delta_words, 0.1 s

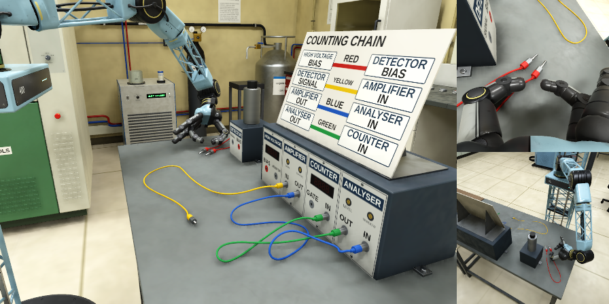R -81 389 1214, 1 61 -79, -98 -15 -14, 27, tips 0 -26 158, 30 124 157, 0 24 160, -30 125 157. Camera 418, 0 33 94, 100 0 0

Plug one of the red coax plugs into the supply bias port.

R down 2 near 6 tipaway 0 open 5t500497500i500500500m500502500r500500500
